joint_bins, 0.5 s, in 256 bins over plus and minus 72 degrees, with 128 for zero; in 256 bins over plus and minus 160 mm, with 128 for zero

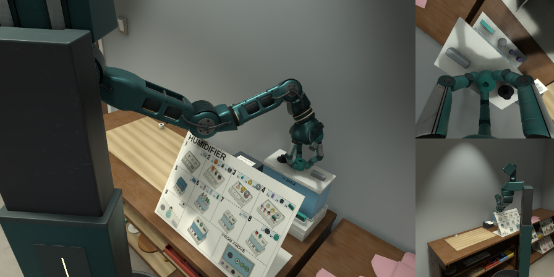R joints 75 56 58 -29 -81 -137, 192 -613 203, 0 -7 -100, 52 85 -6, 30, tips 0 -21 152, 22 13 151, -21 12 152. Torso joints 659. Base. Camera -594 -321 752, 85 1 -52, 4 -100 5

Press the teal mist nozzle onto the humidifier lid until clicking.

128 127 127 128 129 129 25 128 137 124 118 122 122 138 123 121 128 128 128 128
